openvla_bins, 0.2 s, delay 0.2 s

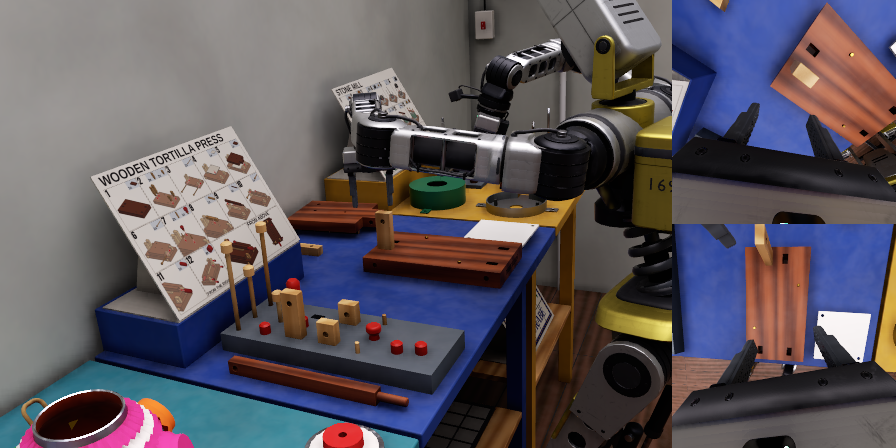R 302 -131 1554, -24 89 38, 23 -33 91, 79. L 81 -52 1564, 9 94 33, 99 -5 -11, 66. Base. Camera 643, -9 -94 -33

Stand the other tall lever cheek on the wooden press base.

128 128 128 128 128 128 184 114 138 100 123 74 108 154 128 128 128
